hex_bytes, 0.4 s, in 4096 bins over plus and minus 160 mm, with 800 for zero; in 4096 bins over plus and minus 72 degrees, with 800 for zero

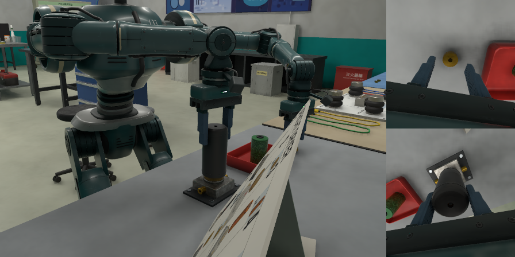R 52 241 681, 0 100 -1, -81 -1 -58, 56. L 319 334 936, 0 100 -1, -81 0 -58, 55. Base. Camera 381, 0 31 95, 100 -1 0

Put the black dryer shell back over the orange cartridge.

7FA7FB8D98008008009418008008008008008007ED800800800
